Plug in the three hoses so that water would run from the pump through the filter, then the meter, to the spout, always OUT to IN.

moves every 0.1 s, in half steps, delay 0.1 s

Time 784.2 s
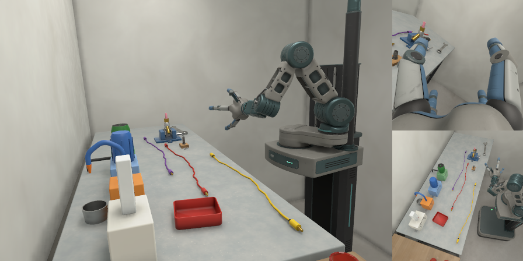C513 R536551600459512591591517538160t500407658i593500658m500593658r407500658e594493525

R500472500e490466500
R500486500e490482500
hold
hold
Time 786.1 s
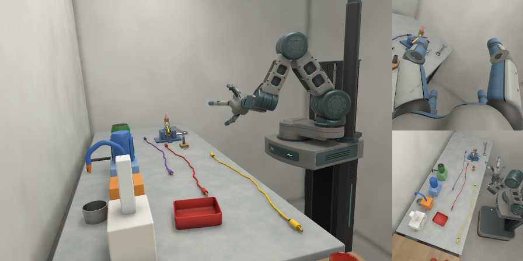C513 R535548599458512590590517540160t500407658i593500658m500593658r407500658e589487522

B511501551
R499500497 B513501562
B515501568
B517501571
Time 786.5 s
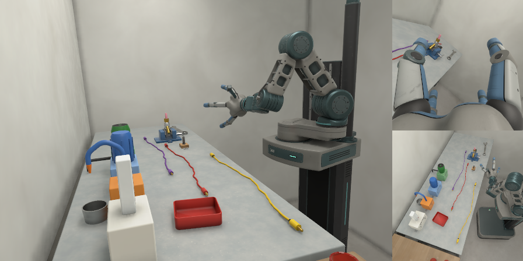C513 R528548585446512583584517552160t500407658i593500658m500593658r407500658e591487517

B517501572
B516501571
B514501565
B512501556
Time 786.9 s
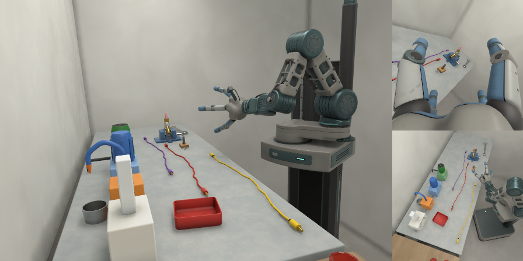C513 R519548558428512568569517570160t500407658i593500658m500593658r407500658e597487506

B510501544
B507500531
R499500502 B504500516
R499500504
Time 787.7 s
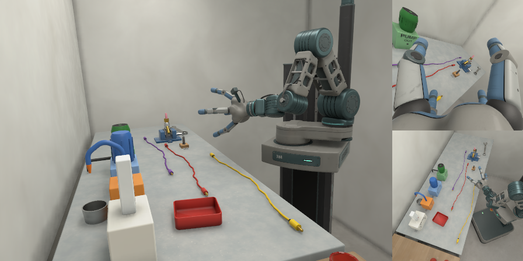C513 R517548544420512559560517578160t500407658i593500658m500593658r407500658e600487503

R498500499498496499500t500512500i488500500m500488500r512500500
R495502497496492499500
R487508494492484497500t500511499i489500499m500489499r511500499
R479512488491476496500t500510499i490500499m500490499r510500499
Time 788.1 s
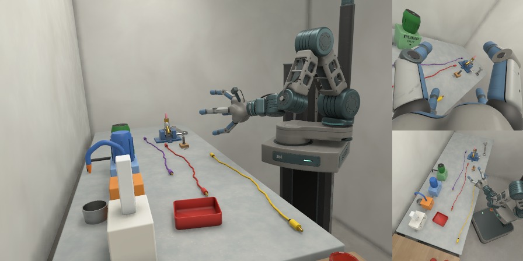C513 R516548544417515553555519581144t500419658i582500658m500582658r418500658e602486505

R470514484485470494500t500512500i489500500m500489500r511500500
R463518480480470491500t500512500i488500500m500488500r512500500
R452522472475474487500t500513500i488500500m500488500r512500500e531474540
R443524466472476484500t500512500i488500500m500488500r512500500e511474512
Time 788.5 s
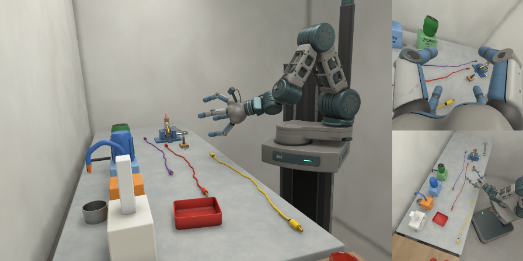C513 R508553539410526534541527587115t500434657i568500658m500568658r432500658e607481514

R441524462474478482500t500512500i488500500m500488500r512500500e492476487
R444520464477476484500t500512500i488500500m500488500r512500500e468482476
R454520471480474484500t500512500i488500500m500488500r512500500e446488476
R461514478485472487500t500512500i488500500m500488500r512500500e428492485
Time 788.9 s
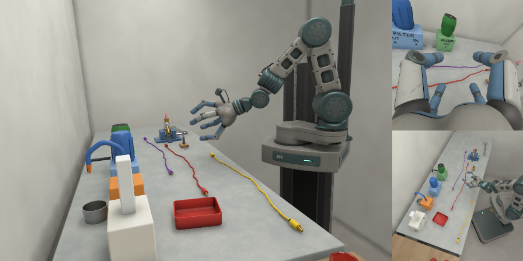C513 R497558532410541516532537587085t500450657i554500658m500554658r446500658e601477509

R465508481487468491500t500512500i488500500m500488500r512500500e418498500
R465506483488464492500t500512500i488500500m500488500r512500500e420504521
R469506486490462490500t500512500i487500500m500487500r513500500e431508540
R473508486492460490500t500511500i487500500m500487500r513500500e442510550
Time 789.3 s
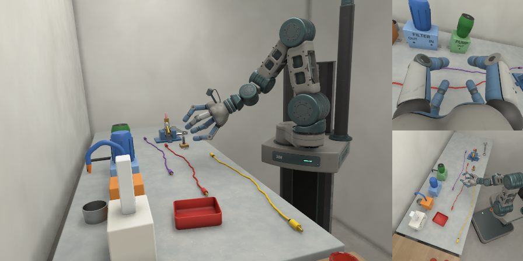C513 R490560527412548492515541590055t500465658i539500658m500539658r460500658e586477511

R477510487492460490500t500505500i488500500m500488500r512500500
R478512490494460491500t500504500i494500500m500494500r506500500
R480512491495462489500t500502499i497500499m500497499r503500499
R480510491497462491500t500510497i487500495m500487495r513500495e442516545
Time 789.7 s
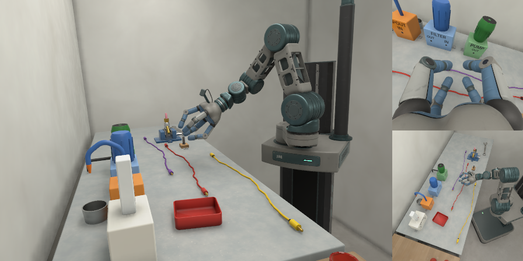C513 R486562524422553467493544589038t500472657i529500658m500529658r471500658e576480521

R480508491498462492500t500503499i494500498m500494498r506500498e436514544
R478508493498462492500t500507497i488500495m500488495r512500495e436514544
R481508492498462492500t500495502i505500503m500505503r495500503e439514543
R481508492500462493500
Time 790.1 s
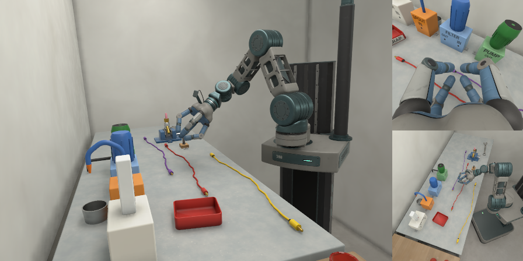C513 R482564522437557448472546584023t500478655i520500654m500520654r480500654e563483530

R480508491501462491500i508500503m500508503r492500503
R480508491501464491500
R482508490502464494500
R482508490502462494500
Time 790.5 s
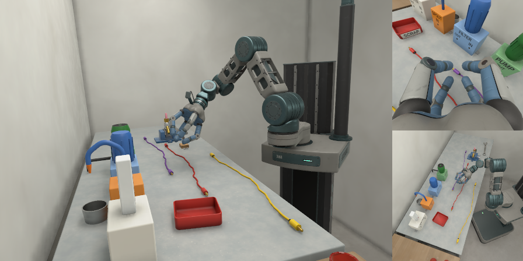C513 R479566520454561435455547576036t500473658i527500657m500527657r473500657e554487536

R481508492503462492500
R481512492503464492500
R482514490505464493500
R482514490503464495500
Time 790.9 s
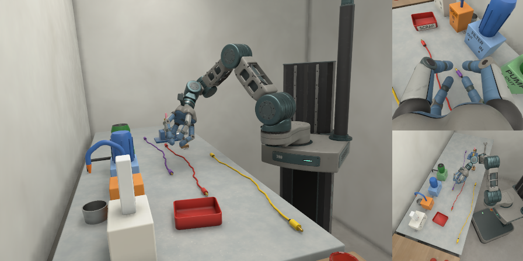C513 R476568517479565427437548561036t500473658i528500657m500528657r472500657e537494544

R482516490505464496500e432516529
R482520490506464495500e431514526
R483520489506462495500e431520523
R485524487508462496500e432524519
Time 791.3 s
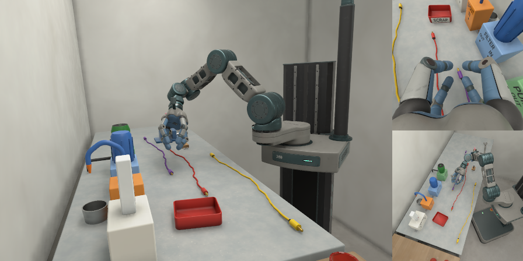C513 R473572515501568427424549544036t500473658i528500657m500528657r472500657e522498549

R483526489508464496500e438522516
R483526489508468496500e442522514
R486520488507474497500e454520507
R491514489506482499500e470514501
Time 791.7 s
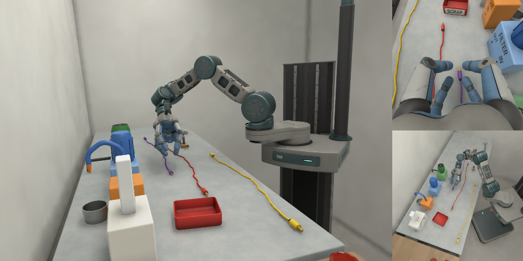C513 R470577513520572433417549528036t500473658i528500657m500528657r472500657e510502552

R496508492503490499500e484506501
R497504498e493500503
R497502501500498500500e499496504
hold
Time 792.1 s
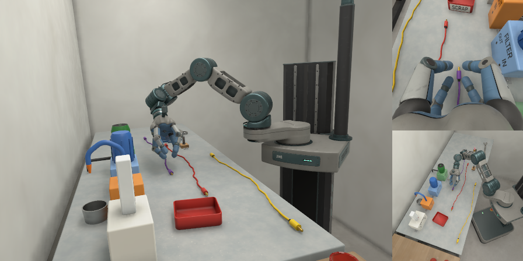C513 R470579512523573436416549525036t500473658i528500657m500528657r472500657e507503552

hold
hold
R497510501
R496522502e497502505
R495540504e493506507
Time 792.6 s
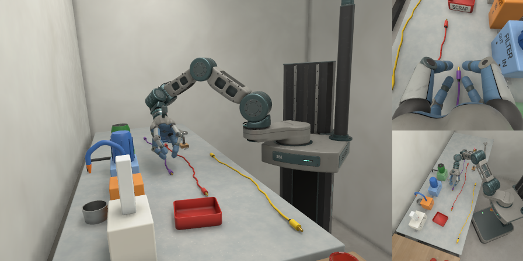C513 R469579513523573436416549525036t500473658i528500657m500528657r472500657e507503553

R494554505502500501500
R495554504
R496544502t500505500i495500500m500495500r505500500
R499532502
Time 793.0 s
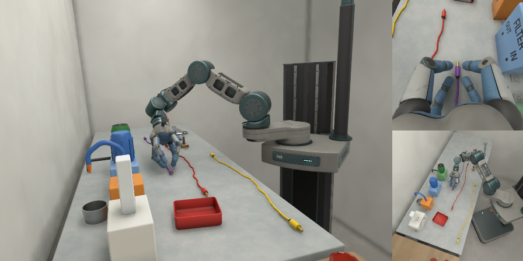C513 R468590513523573436416548524036t500473658i528500657m500528657r472500657e504507554

R499522502t500505500
R500512500t500505500i495500500m500495500r505500500
R500508500t500505500i495500500m500497501r503500501
Rt500505500i495500500m500498501r502500501
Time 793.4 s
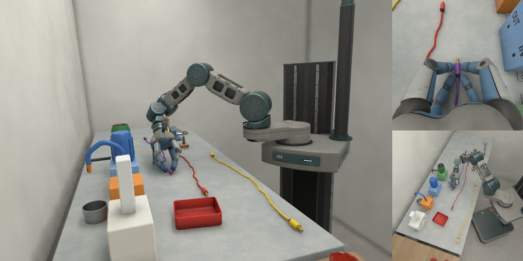C513 R468594514523573436416548525020t500480658i521500657m500519656r481500656e504508554

R499506497t500506500i495500500m500498501r502500501
Rt500506500i495500500m500498501r497500501
R502506497t500506500i495500500m500503501
Rt500506500i495500500
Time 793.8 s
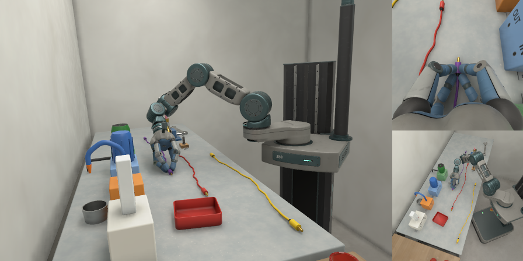C513 R468594514523573436416548525010t500487658i516500657m500515656r484500656e504508554

Rt500506500i495500500
Rt500500499i495500500
Ri494500500
Rt500502499i497500499
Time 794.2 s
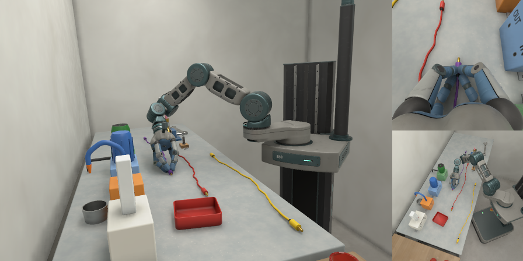C513 R468594514523573436416548525007t500490659i513500658m500516656r484500656e504508553

Rt500509496i491500494m500496498r504500498
Ri491500494
Rt500508497
hold
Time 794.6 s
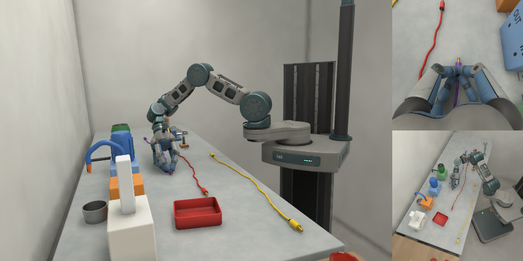C513 R468595514523573436416548525006t500490658i511500658m500516655r484500655e504508553

R499500497
R499492497
R499478497500502500500
R503460495500506500500r503500499
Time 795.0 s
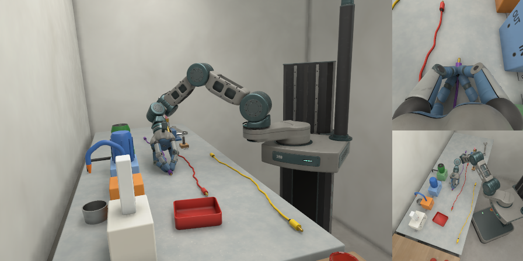C513 R468594514523573436416548525004t500492658i511500658m500515655r485500655e504508553

R507452493500510500500t500507496i490500495m500497499r503500499
R512452489500514500500t500508496i489500495m500496499r504500499
R512460489500514500500t500506500i495500500m500502503r499500503
R508472491500512500500t500503500i494500500m500501503r499500503
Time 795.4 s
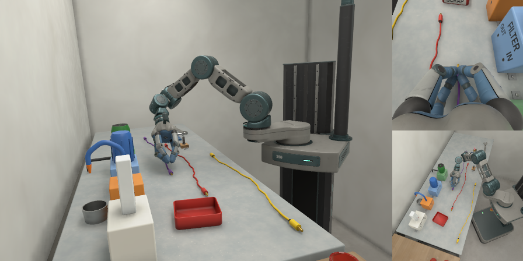C513 R470583512517574434418548533002t500492659i512500659m500513655r486500656e511499551

R505486496i494500499m500500503r501500502
R501496498498502499500m500497501r504500501
R500500500m500495500r505500500
Rm500494500r506500500
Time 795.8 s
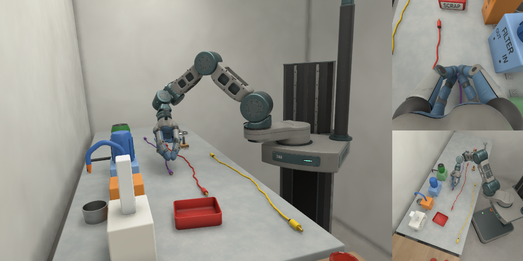C513 R470581511515573434420548535003t500491660i512500660m500513658r486500658e513497550

Rt500503497m500494499r507500499
R500498500t500496498i502500497m500501499r500500499
R497496505500496500500t500484498i514500497m500513498r488500498
R492492509500492500500t500483499i516500498m500516499r485500498
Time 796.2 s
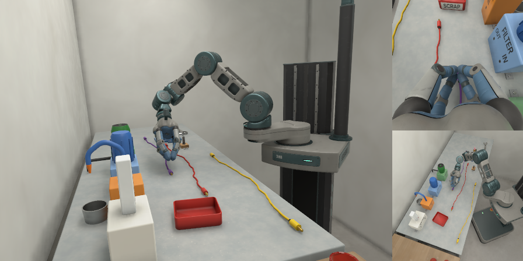C513 R470581511515573434419548535005t500488658i513500659m500512658r487500659e512497551

R490492510500492500500i513500499
R492492509500494500500i506500500
R497494505500496500500
R498496503500498500500
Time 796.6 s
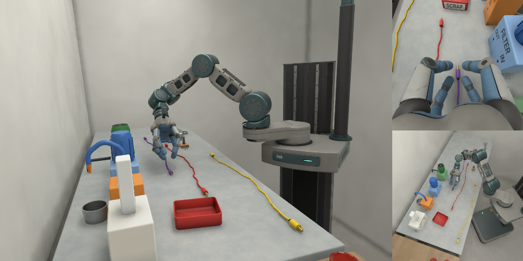C513 R469579513519573435418548530036t500472658i527500658m500527658r473500657e509500553

R499498502500498500500
hold
hold
hold
R500510500
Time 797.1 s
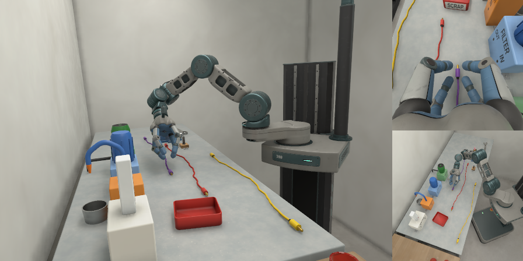C513 R469579513519573435417548530036t500472658i527500658m500527658r473500657e509500553

R500522500498498499500
R500540500
R497552501
R500552500
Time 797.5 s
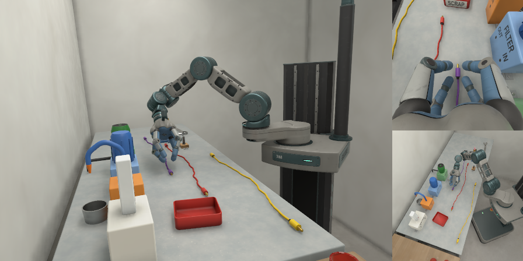C513 R468585514520573434418549528036t500472658i527500658m500527658r473500657e507504554

R500542500t500506500i495500500m500494500r505500500
R500530500
R499522502t500506500i494500500m500494500r505500500
R500512500t500506500i494500500m500494500r505500500
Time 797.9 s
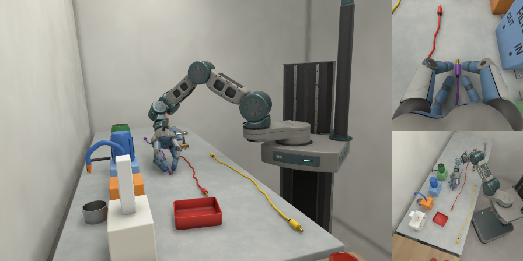C513 R468593513520573434417549528026t500477658i523500658m500522658r477500657e505507554

R500508500t500506500i494500500m500495500r503500501
R499506497500498500500t500506499i494500499m500496500r503500501
R499506497t500506499i494500499m500499500r497500501
Rt500506500i495500500m500502501
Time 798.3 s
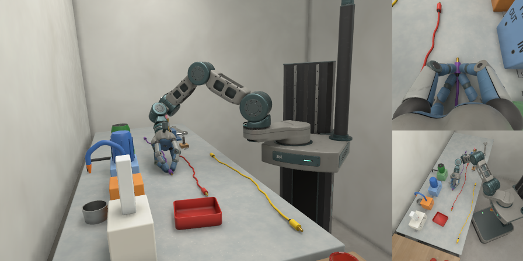C513 R468594514521573434417549528012t500485658i517500657m500515657r484500657e505507554

R499506497i496500500
Rt500505500i496500500
Rt500506500i495500500m500502501
Rt500501500i495500500
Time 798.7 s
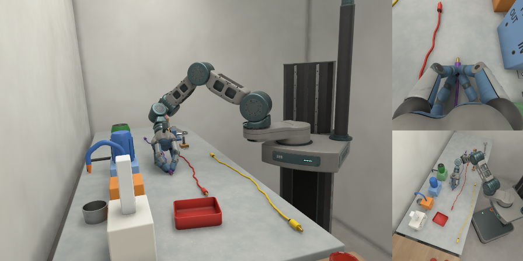C513 R468594514521573434417548527007t500490658i513500658m500515657r483500656e505507554

Rt500500499i494500500
Ri492500499
Rt500509496i489500494m500494497r504500498
hold
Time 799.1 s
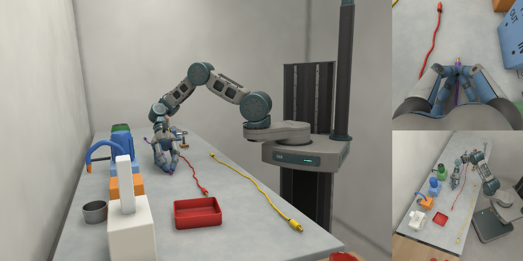C513 R468594514521573434417548527008t500489658i511500660m500515657r483500656e505508554

hold
R500498500
R501488498
R502470497500504500500
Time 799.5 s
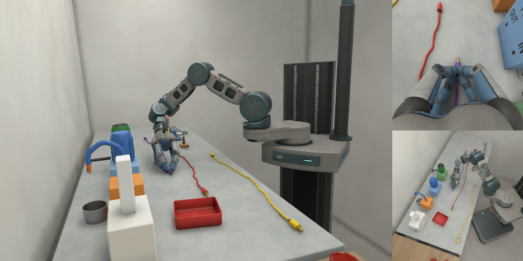C513 R468594514521573434417549528005t500491658i511500659m500515656r483500656e505507554

R505454496500508500500
R508450491500512500500
R511454488500516500500
R511466488500514500500
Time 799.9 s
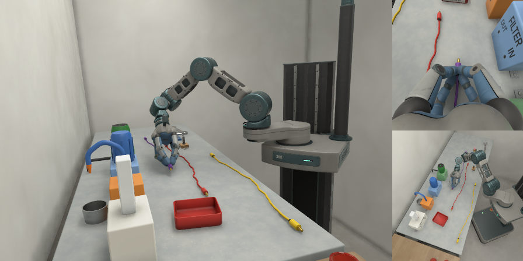C513 R469585512516573433419549533005t500491658i510500659m500515656r483500656e511499552

R507478493500508500500
hold
hold
R502500501500500500500
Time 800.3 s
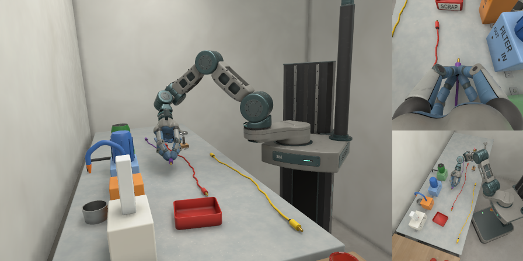C513 R470581511513573433421548538005t500491658i510500659m500515656r483500656e513497551

hold
hold
hold
R502500497500504500500
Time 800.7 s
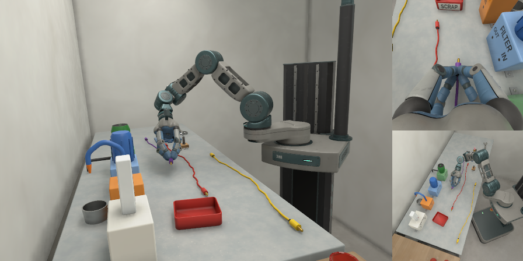C513 R471581511512573433421548538005t500491658i510500659m500515656r483500656e514496551

R503500495500510500500
R505498489498520499500
R507498486498530499500
R511498483497536501500
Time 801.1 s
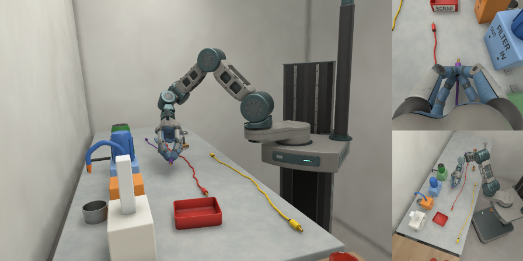C513 R471581509504572431427549547005t500491658i510500659m500515656r483500656e518493548

R514498483497538501500
R512498482497538501500
R511498481497538501500
R510498482499538502500
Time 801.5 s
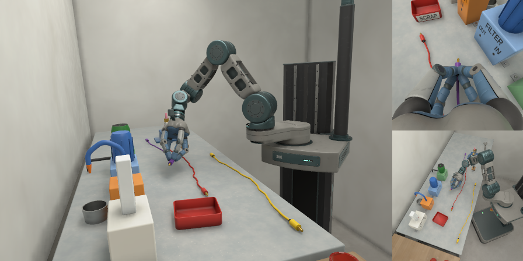C513 R473581506487571430440550562005t500491658i510500659m500515656r483500656e526488544

R506498485499540502500
R502500487497540501500
R499502487497540501500
R493504488497538501500
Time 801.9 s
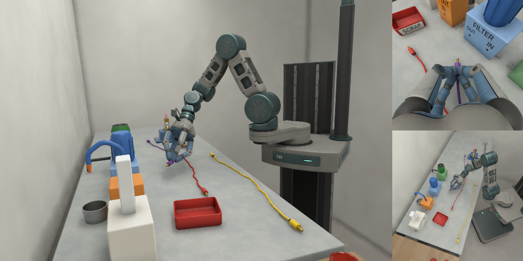C513 R473581503464569437463551577005t500491658i510500659m500515656r483500656e536483536

R490506490499538502500e530496460
R486506493499540502500e532500454
R484506491499540502500e533500452
R483506493499540502500
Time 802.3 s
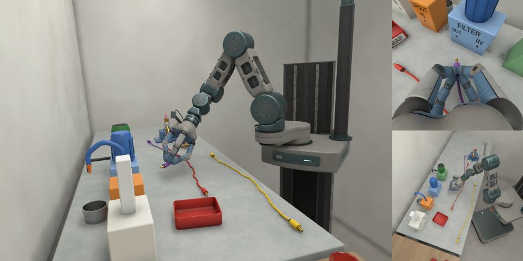C513 R470582501448568449485552584005t500491658i510500659m500515656r484500655e543482528

R482506495498538503500
R483506493499538504500e522502457
R481508492501538503500e525504449
R480508491501536503500e513502456
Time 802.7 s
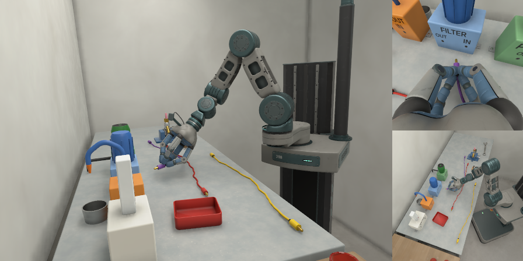C513 R466584500434566464507553584005t500491658i510500659m500515656r484500655e547483520

R478508493501530503500e502502465
R477506494499518502500e496504478
R480506491500508500500
R485504494
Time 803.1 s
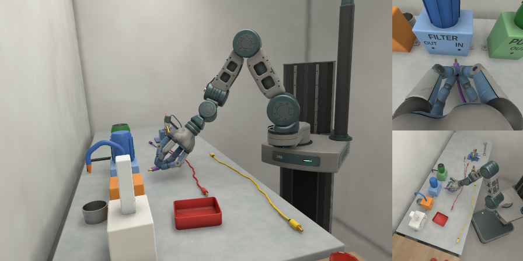C513 R462585499429565474519554582005t500491658i510500659m500515656r484500655e546484515

R489504498
hold
hold
hold
R493500500499504502500
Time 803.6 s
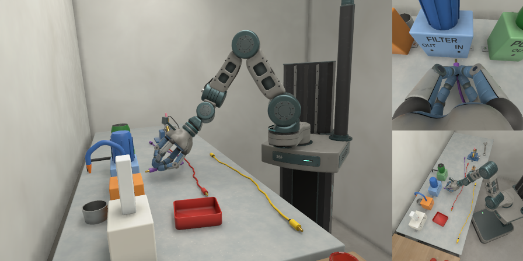C513 R460586498429565474519554582005t500491658i510500659m500515656r484500655e545484514

R484500499501508503500
R477502499499510504500
R477502499499510504500
R481502499
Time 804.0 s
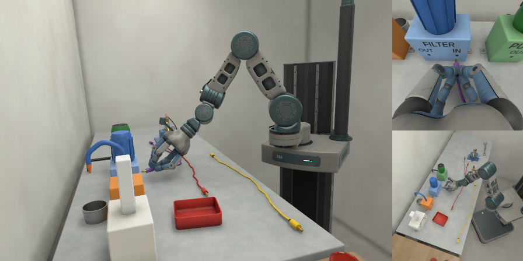C513 R456586498426563478523555581005t500491658i510500659m500515656r484500655e544485512

R483500496
R488500497
R488500497500502500500
R493502495499508504500
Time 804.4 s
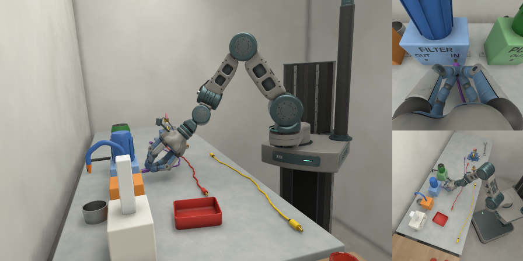C513 R453586498426563479524555580005t500491658i510500659m500515656r484500655e542486512

R496502492498512506500
R495502489498512506500
R491500492498508506500
R484498491499504504500m500494497
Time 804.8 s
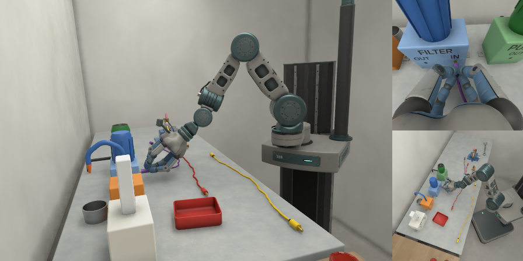C513 R453586497422561484528556578005t500491658i510500659m500515656r484500655e543487509

R480498494499502504500m500495498
R471496492
R465498491
R461496490
